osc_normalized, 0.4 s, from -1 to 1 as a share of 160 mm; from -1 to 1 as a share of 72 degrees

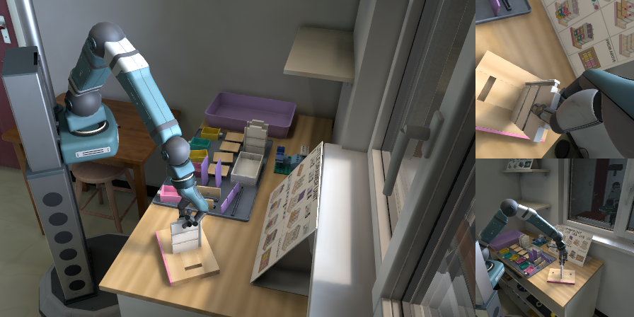R 260 -505 136, -46 -6 -89, 82 -42 -40, 0, tips 41 43 119, 20 48 122, 5 40 64. Base. Camera 49 -1319 948, 34 75 -56, 92 -38 5

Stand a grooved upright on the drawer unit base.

[0.003, -0.007, 0.008, 0.000, 0.000, 0.000, 1.00, 0.000, 0.000, 0.000, 0.000, 0.000, 0.000, 0.000, 0.000, 0.000, 0.000, 0.000, 0.000]
